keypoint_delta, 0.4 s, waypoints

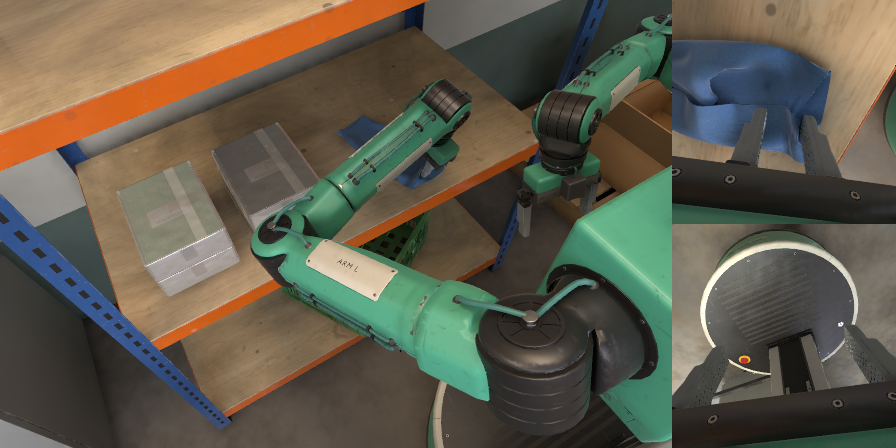R 342 724 512, 14 97 -21, 95 -7 31, 110. L 124 780 708, -12 97 23, 59 26 -76, 33. Camera 1412, -6 81 58, 100 7 0

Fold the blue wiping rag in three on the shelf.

R500500500500500500500500500 L492463511521504469497503502
